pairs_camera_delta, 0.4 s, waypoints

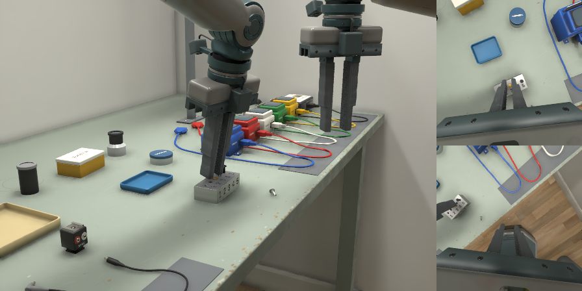R 206 -39 851, 1 96 28, 97 -7 22, 27. L -11 40 851, -15 89 42, 67 -23 71, 14. Camera 1041, 0 -96 -28

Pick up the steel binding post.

R: position x=+0 y=+0 z=+0 | L: position x=-5 y=-36 z=-6 rotation rx=+4.4 ry=+14.5 rz=-1.5 grip=+3
